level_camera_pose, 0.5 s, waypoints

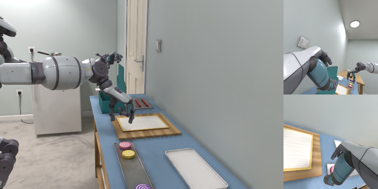R -84 414 1073, 0 100 1, 96 0 -26, 45, tips 21 13 154, 21 102 155, 9 54 92. L -206 235 1719, 4 37 -93, -73 65 23, 63, tips 21 -16 153, 30 -99 155, 6 -100 154. Base. Camera 531, 1 26 97, 100 -3 0
R479603518500600501596500474045t500500500i500500500m500500500 L448559680504537407427565523063t500500500i500500500m500500500 B500500500

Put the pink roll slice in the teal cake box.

R485605499501600500591499459045t500499500i500501500 B501501500
